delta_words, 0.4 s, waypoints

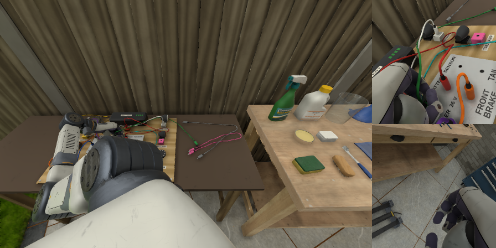R 538 355 -304, 0 100 0, 85 0 52, 6, tips 18 32 106, 18 62 108, 7 44 74, -10 40 66, -22 39 59. L -356 587 495, 27 96 -9, -62 10 -78, 0, tips 26 -57 97, 19 -48 109, 6 -45 62, -10 -43 56, -22 -42 51. Base. Head 58 43. Camera 1447, 0 69 73, 100 0 0

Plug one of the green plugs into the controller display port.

R right 0 open 1t500500500i500500500m500500500r500500500l500500500 L up 14 near 1 tipaway 1 tipleft 1 open 1t492510509i501505496m500500504r500501503l501500501 B500500500 E499500
